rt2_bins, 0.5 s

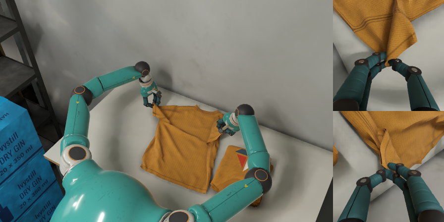R 683 -43 73, 20 48 -86, 11 86 50, 0, tips 0 -3 145, 12 6 147, -12 -1 146. L 648 331 49, 12 -10 -99, -98 15 -14, 0, tips 0 5 146, 12 -7 146, -12 -6 148. Camera -362 -589 1327, 55 46 -70, 60 -80 -5

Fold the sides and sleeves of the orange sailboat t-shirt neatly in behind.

0 142 111 135 117 125 120 255 128 128 128 128 128 128 128 128 128 129 130 127 128 128 128 255 128 128 128 128 128 128 128 128 128
